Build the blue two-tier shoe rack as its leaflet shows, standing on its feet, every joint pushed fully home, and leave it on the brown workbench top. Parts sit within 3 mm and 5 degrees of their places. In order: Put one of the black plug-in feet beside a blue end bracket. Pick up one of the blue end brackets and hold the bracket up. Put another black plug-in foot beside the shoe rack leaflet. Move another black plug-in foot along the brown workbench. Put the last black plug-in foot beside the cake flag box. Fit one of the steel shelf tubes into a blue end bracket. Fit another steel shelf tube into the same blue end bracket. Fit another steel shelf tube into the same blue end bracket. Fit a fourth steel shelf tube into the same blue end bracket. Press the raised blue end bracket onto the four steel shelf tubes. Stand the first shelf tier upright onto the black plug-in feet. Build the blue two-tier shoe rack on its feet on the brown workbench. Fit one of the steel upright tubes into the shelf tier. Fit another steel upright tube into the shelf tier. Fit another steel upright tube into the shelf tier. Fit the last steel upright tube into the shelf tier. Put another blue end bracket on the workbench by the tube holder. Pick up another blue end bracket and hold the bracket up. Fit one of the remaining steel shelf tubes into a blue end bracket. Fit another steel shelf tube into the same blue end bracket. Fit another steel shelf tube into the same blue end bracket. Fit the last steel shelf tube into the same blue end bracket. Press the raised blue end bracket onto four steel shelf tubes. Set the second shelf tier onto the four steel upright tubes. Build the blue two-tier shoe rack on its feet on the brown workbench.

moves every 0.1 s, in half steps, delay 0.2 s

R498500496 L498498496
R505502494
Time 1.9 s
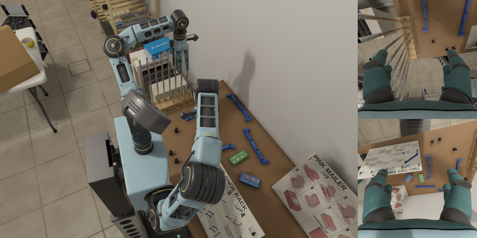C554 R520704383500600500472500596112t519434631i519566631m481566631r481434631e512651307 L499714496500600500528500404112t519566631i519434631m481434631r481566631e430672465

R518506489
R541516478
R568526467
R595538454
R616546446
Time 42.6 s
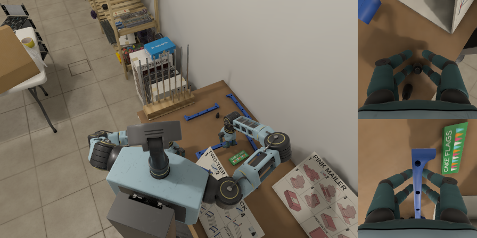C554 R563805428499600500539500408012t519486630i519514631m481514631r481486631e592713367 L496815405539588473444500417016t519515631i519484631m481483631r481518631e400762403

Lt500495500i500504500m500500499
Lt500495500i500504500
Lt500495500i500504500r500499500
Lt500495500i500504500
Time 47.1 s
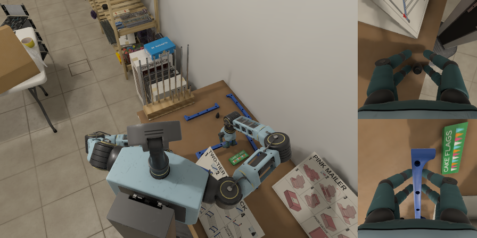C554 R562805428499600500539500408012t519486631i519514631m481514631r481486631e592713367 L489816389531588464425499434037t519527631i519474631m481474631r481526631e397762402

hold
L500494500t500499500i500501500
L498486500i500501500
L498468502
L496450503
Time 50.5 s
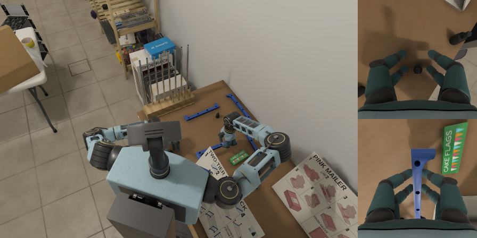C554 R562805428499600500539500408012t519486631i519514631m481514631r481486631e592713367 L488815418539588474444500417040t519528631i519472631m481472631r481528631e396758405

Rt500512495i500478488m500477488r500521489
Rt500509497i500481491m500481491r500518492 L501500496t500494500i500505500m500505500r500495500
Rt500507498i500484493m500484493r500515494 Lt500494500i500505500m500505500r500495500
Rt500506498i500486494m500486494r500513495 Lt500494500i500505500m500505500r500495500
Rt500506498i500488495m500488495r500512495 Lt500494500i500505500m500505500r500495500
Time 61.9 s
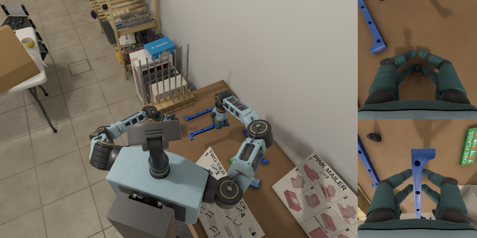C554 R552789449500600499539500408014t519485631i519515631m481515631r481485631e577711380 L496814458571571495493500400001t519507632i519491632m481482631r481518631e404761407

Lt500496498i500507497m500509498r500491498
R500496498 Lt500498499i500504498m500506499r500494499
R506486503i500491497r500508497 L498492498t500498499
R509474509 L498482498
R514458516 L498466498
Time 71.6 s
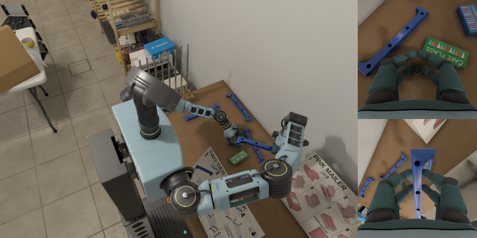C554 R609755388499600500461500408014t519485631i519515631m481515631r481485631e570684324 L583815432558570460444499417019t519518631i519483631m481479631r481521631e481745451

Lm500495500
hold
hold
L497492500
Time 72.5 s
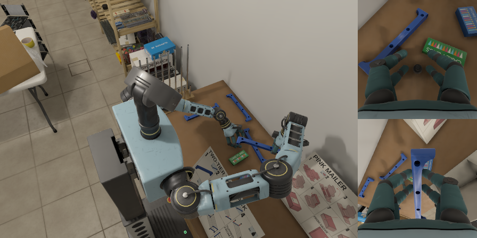C554 R609755388499600500461500408014t519485631i519515631m481515631r481485631e570684324 L583810433559571460444499417038t519527631i519473631m481473631r481527631e479744454

L487436506
L488448504
L493466503
L496480501
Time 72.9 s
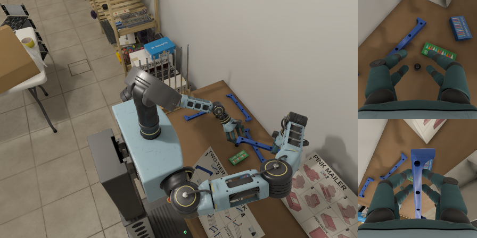C554 R609755388499600500461500408014t519485631i519515631m481515631r481485631e570684324 L581800434559571460444499417038t519527631i519473631m481473631r481527631e475742460

hold
hold
hold
hold
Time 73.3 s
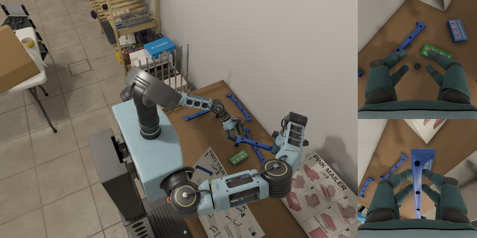C554 R609755388499600500461500408014t519485631i519515631m481515631r481485631e570684324 L581798434559570460444499417038t519527631i519473631m481473631r481527631e474741461

L488494502501498494500t500494500i500505500m500505500r500495500
L473490504503494487500
L445482511504488476500t500494500i500505500r500495500e417508518
L416478517504484466500t500499500i500501500m500501500r500499500
L382476526502480458500t500496499i500506499m500506499r500494499
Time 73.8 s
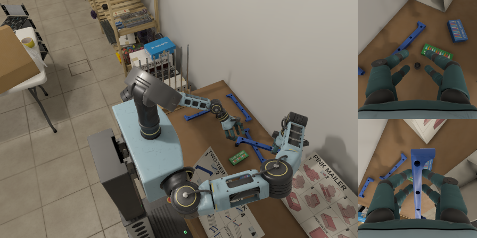C554 R610755388499600500461500408014t519485631i519515631m481515631r481485631e570684324 L577797435564567462447503416028t519521631i519477631m481477631r481523631e468742463

L360476534501478453500t500499500i500502500m500503500r500498500
L345478538499476452500t500496499i500505499m500504499r500495499
L341484541498476453500t500501500i500500501m500500501r500501500
L339488546496476457500i500499500r500501500
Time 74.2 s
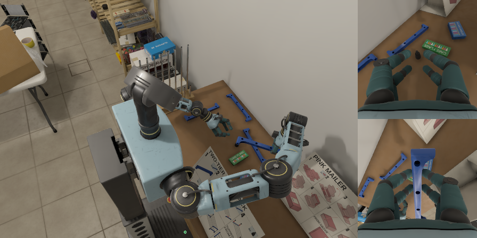C554 R609755388499600500461500408014t519485631i519515631m481515631r481485631e570684324 L557794441582550472460515410022t519519631i519480631m481481630r481519631e442738467

L341492549494476461500
L351494548494480467500i500499500
L369496544493482472500
L398498536494486477500
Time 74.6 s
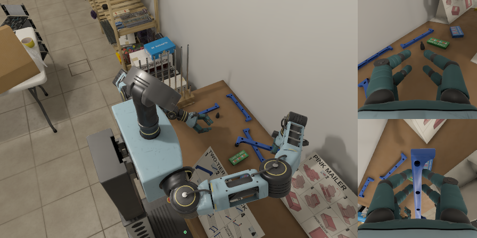C554 R609755388499600500461500408014t519485631i519515631m481515631r481485631e570684324 L533792450594531483476520405024t519520631i519480631m481480631r481520631e427723473

L428498525495490484500
L457500514
hold
L491500502
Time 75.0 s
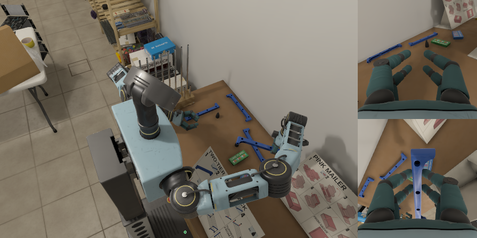C554 R609755388499600500461500408014t519485631i519515631m481515631r481485631e570684324 L519791455597521488484519403024t519520631i519480631m481480631r481520631e424717474

hold
hold
L499498498502500499500
hold
B500500505
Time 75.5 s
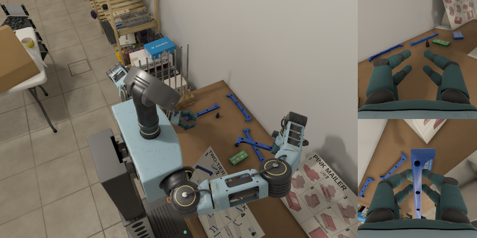C554 R609755388499600500461499408014t519485631i519515631m481515631r481485631e570684324 L518791455597520488484519403024t519520631i519480631m481480631r481520631e423717474

B500500518
B500500536
B499501551
B499501559
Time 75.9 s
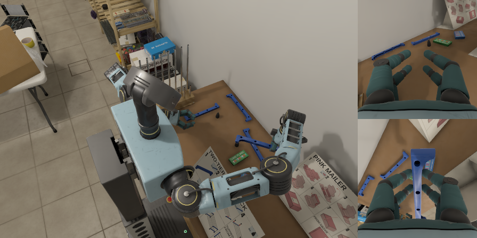C554 R607755399499600500468500405014t519485631i519515631m481515631r481485631e572684330 L511791459598520496492520402024t519520631i519480631m481480631r481520631e417717472

B499501560
B499501555
B500501542
B500500525
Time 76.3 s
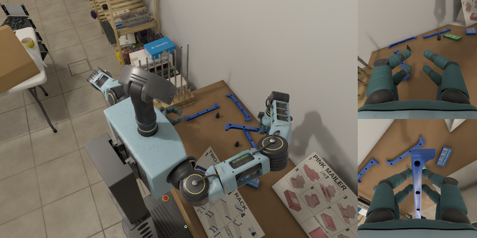C554 R596755423499600499485499401014t519485631i519515631m481515631r481485631e574684350 L491791466597520512509520402024t519520631i519480631m481480631r481520631e397717462

hold
hold
hold
hold
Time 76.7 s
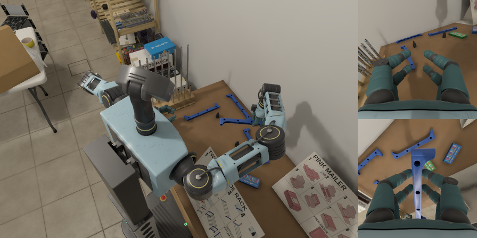C554 R595755427499600500487499401014t519485631i519515631m481515631r481485631e574684355 L489791467597520515511520403024t519520631i519480631m481480631r481520631e392717459

hold
hold
hold
hold
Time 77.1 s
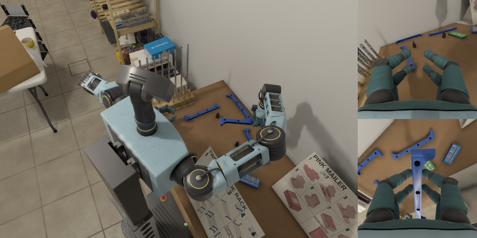C554 R594755427499600500487499401014t519485631i519515631m481515631r481485631e574684355 L489791467597520515511520403024t519520631i519480631m481480631r481520631e392717459

L487496501498496496500
L472492506497490493500
L446488512494482487500
L420486517494476481500
L393486524492472477500
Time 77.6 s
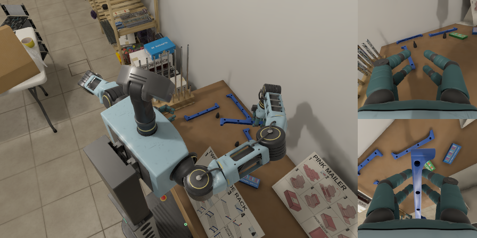C554 R595755427499600500487500401014t519485631i519515631m481515631r481485631e574684355 L486791468597518518515518403024t519520631i519480631m481480631r481520631e392716459

L373488529492470475500
L361494536490470476500
L357500542491474480500
L361508551492478482500
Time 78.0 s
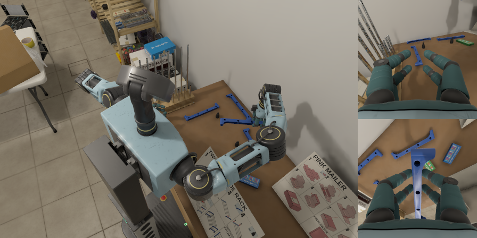C554 R595755427499600500487500401014t519485631i519515631m481515631r481485631e574684355 L466788473594507533533510406024t519520631i519480631m481480631r481520631e389713458

L366512558492484486500
L383516561493488490500
L402518562495492493500
L431516556
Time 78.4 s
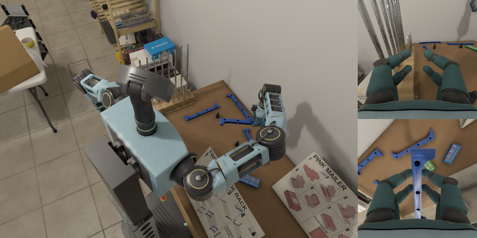C554 R594755427499600500487500401014t519485631i519515631m481515631r481485631e574684355 L444790483591501542542502409024t519520631i519480631m481480631r481520631e388714456

Ri500492497m500492497 L455512543
L477506527
hold
hold
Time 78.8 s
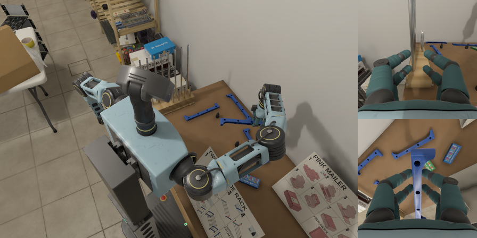C554 R594755427499600500487500401014t519485631i519515631m481515631r481485631e574684355 L436792490590500544544500410024t519520631i519480631m481480631r481520631e388717455

hold
hold
L507500501
L516500506
L530498513
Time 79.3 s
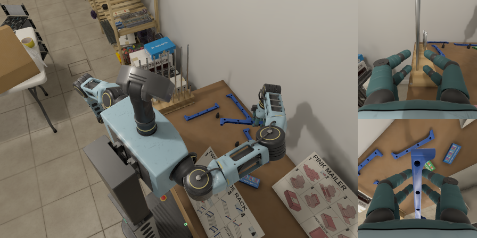C554 R595755427499600500487500401014t519485631i519515631m481515631r481485631e574684355 L435792491590500544544500410024t519520631i519480631m481480631r481520631e388717455

L540498518498500501500
L545498520
L545498520
L538498516
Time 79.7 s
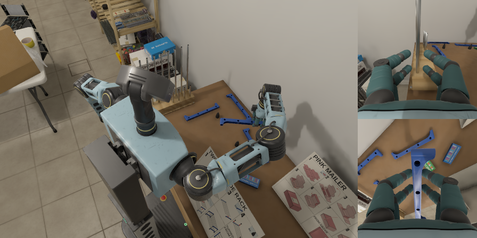C554 R595755427499600500487500401014t519485631i519515631m481515631r481485631e574684355 L440793494590500544544500410024t519520631i519480631m481480631r481520631e389718455

L526498510
hold
hold
hold
